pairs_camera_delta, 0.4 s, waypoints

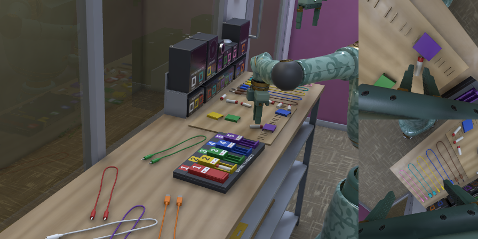R 556 -414 2105, -4 92 40, -76 23 -61, 110. L 289 -3 1797, -3 92 40, 7 40 -91, 21. Base. Camera 1555, 4 -91 -40

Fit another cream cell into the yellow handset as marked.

R: position x=+0 y=+0 z=+0 | L: position x=+0 y=+19 z=+8 rotation rx=+0.1 ry=+0.1 rz=+0.0 | base forward=+0 left=+0 turn_left=+0.0
